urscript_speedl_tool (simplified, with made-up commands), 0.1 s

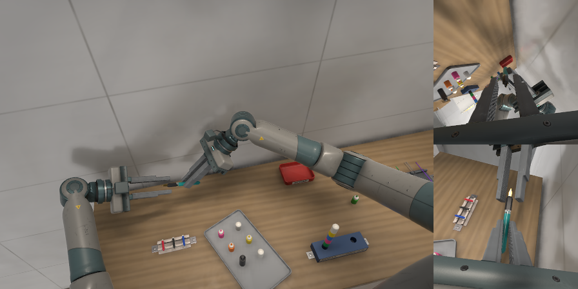R -125 801 550, -67 69 -25, -35 0 94, 11. L -187 785 528, 88 36 32, -13 -47 87, 30. Base. Camera 928, -3 75 66, 100 4 0

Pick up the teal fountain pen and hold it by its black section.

right: speedl(in_tool([0.000, 0.000, 0.000, 0.00, 0.00, 0.00]), a=5)
right: rq_move(255)
left: speedl(in_tool([0.004, 0.001, 0.026, 0.00, 0.00, 0.00]), a=5)
left: rq_move(195)
set_base([0.000, 0.000, 0.00])
